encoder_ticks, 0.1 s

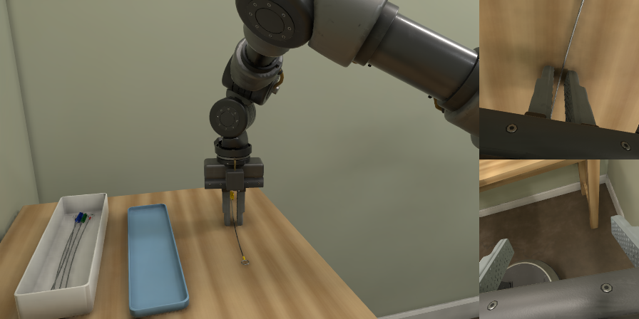R joints 92 34 -56 116 -63 20 -80, 453 -25 232, -2 82 -57, 100 0 -5, 110. L joints -36 128 8 97 -52 25 -69, 455 563 12, 0 0 -100, -19 -98 0, 14. Torso joints 547. Camera -212 743 349, 92 -26 -30, -28 -96 0
3097,2437,1414,3370,1329,2281,1134,110,1636,3507,2141,3156,1456,2338,1262,14,547

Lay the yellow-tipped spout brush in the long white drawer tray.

3097,2437,1414,3369,1328,2281,1134,110,1633,3507,2141,3155,1457,2337,1262,12,547
